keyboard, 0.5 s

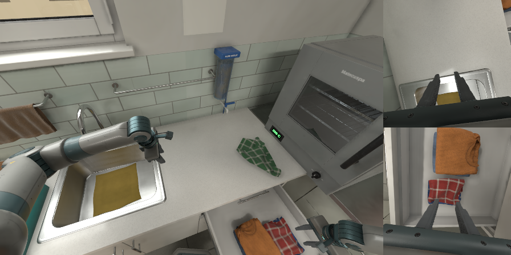R 521 853 132, -4 99 15, -26 -15 95, 47. L -144 597 402, 10 97 24, 22 21 -95, 40. Base. Head 3 45. Camera 1668, 0 71 71, 100 0 0

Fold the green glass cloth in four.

R> a39 r80 w42 k3 e6 z7
